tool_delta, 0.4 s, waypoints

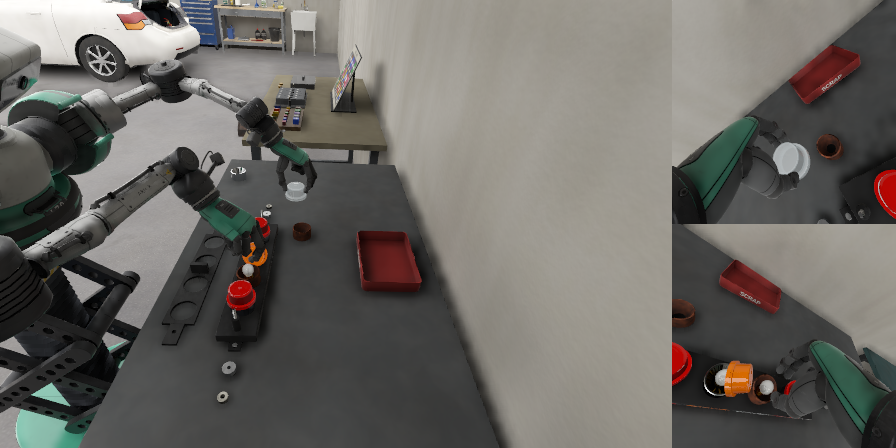R -175 488 560, 1 100 0, 97 -1 -26, 28, tips 15 26 125, 24 68 126, 6 68 126, -10 40 67, -21 39 59. L -89 470 823, 0 100 0, -100 0 -2, 41, tips 16 -19 124, 24 -76 125, 6 -76 125, -10 -43 56, -22 -41 51. Base. Camera 596, 3 58 81, 100 -5 0

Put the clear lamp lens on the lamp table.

R502499505499500501499t500500500i500500500m500500500r500500500l500500500 L434477546500500500485t502472492i499514497m500514496r500499500l501501501 B500500500
